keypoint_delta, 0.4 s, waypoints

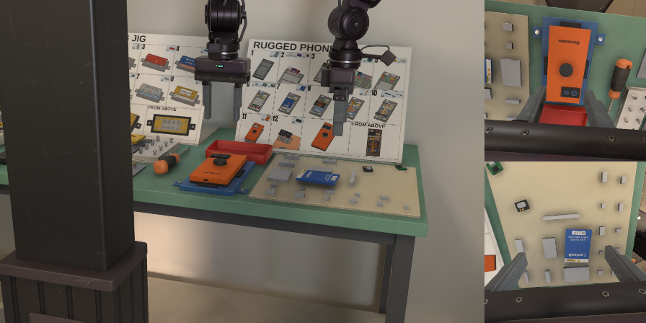R 216 298 1175, 0 100 0, -24 0 -97, 110. L -36 290 1196, 0 100 -1, -97 0 24, 53. Base. Camera 1283, 1 31 95, 100 -2 0

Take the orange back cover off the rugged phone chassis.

R501499495500499502500500502 L501499496495499502504499500 B498500498
